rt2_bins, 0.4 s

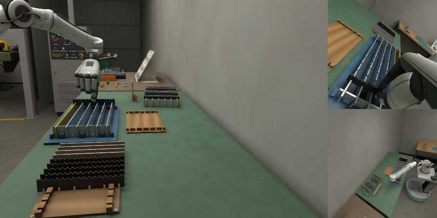R 556 328 72, -3 -6 -100, -27 -96 7, 0, tips 22 56 175, 23 76 178, 9 64 89, -14 61 79, -31 59 72. Base. Camera 482 -863 344, 33 91 -26, 94 -34 2

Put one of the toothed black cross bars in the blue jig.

0 127 127 125 128 126 128 255 128 128 128 128 128 128 128 128 128 128 128 128 128 128 128 128 128 128
